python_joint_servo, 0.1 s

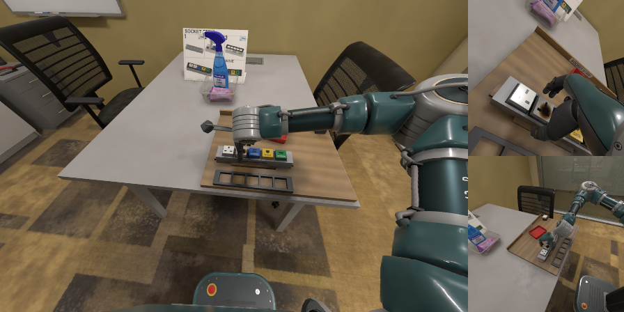R joints 104 31 -108 116 59 -77 96, 520 -11 70, -1 0 -100, 100 -7 -1, 68, tips 15 5 125, 24 88 125, 6 88 125, -10 40 66, -21 39 59. Torso joints 525. Camera 131 0 493, 65 2 -76, 4 -100 0
arm.servo_j([1.821, 0.538, -1.878, 2.028, 1.030, -1.335, 1.677])
arm.gripper.move(0.068)
arm.move_thumb(0.015, 0.005, 0.125)
arm.move_index(0.024, 0.088, 0.125)
arm.move_middle(0.006, 0.088, 0.125)
arm.move_ring(-0.010, 0.040, 0.066)
arm.move_little(-0.021, 0.039, 0.059)
torso.move(0.525)

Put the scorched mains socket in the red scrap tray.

arm.gripper.move(0.059)
arm.move_thumb(0.015, 0.009, 0.125)
arm.move_index(0.024, 0.083, 0.125)
arm.move_middle(0.006, 0.083, 0.125)
